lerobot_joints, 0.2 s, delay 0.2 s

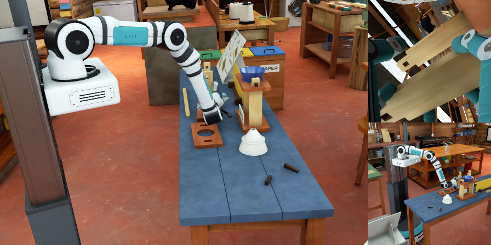R joints -16 91 67 -52 -76 -73, 685 374 126, 42 91 0, -91 42 0, 100, tips 0 -57 147, 53 -18 147, 33 47 146, -35 48 146, -52 -18 146. Torso joints 887. Base. Camera -11 -1106 713, 32 86 -40, 92 -37 -7
{"j1.pos": -15.6, "j2.pos": 90.9, "j3.pos": 67.3, "j4.pos": -51.8, "j5.pos": -76.1, "j6.pos": -73.2, "grip.pos": 63, "thumb_x.pos": 0.0, "thumb_y.pos": -56.8, "thumb_z.pos": 146.7, "index_x.pos": 53.2, "index_y.pos": -18.4, "index_z.pos": 146.5, "middle_x.pos": 33.0, "middle_y.pos": 47.4, "middle_z.pos": 146.5, "ring_x.pos": -34.7, "ring_y.pos": 47.7, "ring_z.pos": 146.4, "little_x.pos": -52.4, "little_y.pos": -18.0, "little_z.pos": 146.5, "t1.pos": 886.8, "forward.pos": 0.0, "left.pos": 0.0, "turn_left.pos": 0.0}

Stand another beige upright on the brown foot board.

{"j1.pos": -15.7, "j2.pos": 91.0, "j3.pos": 67.2, "j4.pos": -51.7, "j5.pos": -76.2, "j6.pos": -73.3, "grip.pos": 81, "thumb_x.pos": 0.0, "thumb_y.pos": -71.1, "thumb_z.pos": 146.8, "index_x.pos": 74.0, "index_y.pos": -22.9, "index_z.pos": 145.6, "middle_x.pos": 45.2, "middle_y.pos": 60.5, "middle_z.pos": 145.6, "ring_x.pos": -43.8, "ring_y.pos": 60.9, "ring_z.pos": 146.5, "little_x.pos": -74.5, "little_y.pos": -23.6, "little_z.pos": 145.5, "t1.pos": 886.7, "forward.pos": 0.0, "left.pos": 0.0, "turn_left.pos": 0.0}
